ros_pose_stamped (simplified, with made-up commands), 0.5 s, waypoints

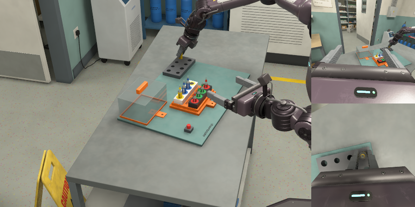R 628 -539 58, 38 -22 -90, -49 -87 0, 23. L 425 219 375, 73 -68 -7, -69 -73 -3, 110. Base. Camera 454 1279 1087, 14 -80 -59, -99 -13 -5
right_pose: {position: {x: 0.6279, y: -0.5387, z: 0.0585}, orientation: {x: 0.942, y: -0.247, z: 0.217, w: 0.059}}
right_gripper: {position: 0.0226}
left_pose: {position: {x: 0.4247, y: 0.2192, z: 0.3754}, orientation: {x: 0.677, y: -0.279, z: 0.636, w: 0.243}}
left_gripper: {position: 0.1100}
base: {forward: 0.0000, left: 0.0000, turn_left: 0.000}

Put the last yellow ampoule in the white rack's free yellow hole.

right_pose: {position: {x: 0.6280, y: -0.5376, z: 0.0792}, orientation: {x: 0.942, y: -0.247, z: 0.218, w: 0.059}}
right_gripper: {position: 0.0150}
left_pose: {position: {x: 0.4247, y: 0.2191, z: 0.3755}, orientation: {x: 0.677, y: -0.279, z: 0.636, w: 0.243}}
base: {forward: -0.0001, left: 0.0000, turn_left: 0.000}
